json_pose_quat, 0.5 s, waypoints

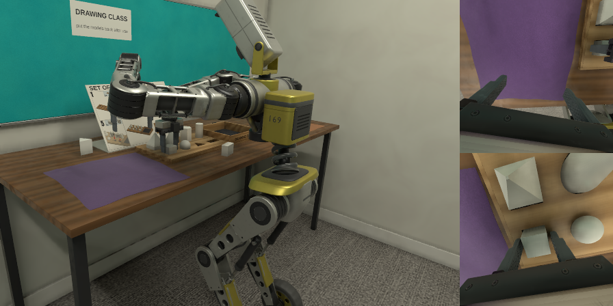R 388 130 39, 0 0 -100, -2 -100 0, 54. L 339 340 173, 0 0 -100, -29 -96 0, 110. Base. Camera -569 989 437, 57 -76 -31, -79 -61 5
{"right": {"position": [0.388, 0.130, 0.039], "rotation": [0.001, -1.000, 0.012, 0.002], "gripper": 0.054}, "left": {"position": [0.339, 0.340, 0.173], "rotation": [0.000, -0.989, 0.149, 0.000], "gripper": 0.110}, "base": [0.000, 0.000, 0.000]}

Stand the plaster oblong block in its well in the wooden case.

{"right": {"position": [0.387, 0.128, 0.065], "rotation": [0.001, -1.000, 0.008, 0.003]}}
